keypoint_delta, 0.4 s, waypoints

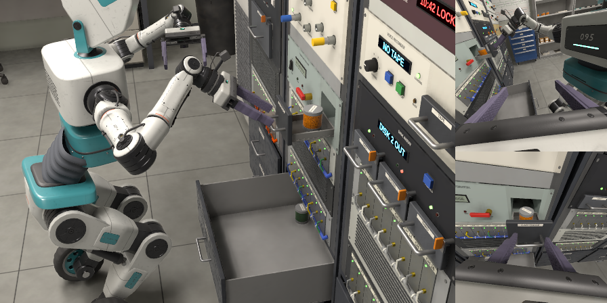R 83 801 1475, 83 56 -2, -2 0 -100, 74. L -184 839 1948, 8 38 -92, -100 2 -8, 128. Camera 1471, -2 53 85, 100 4 0

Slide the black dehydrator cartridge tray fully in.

R501500499499501500500501500 L500500500
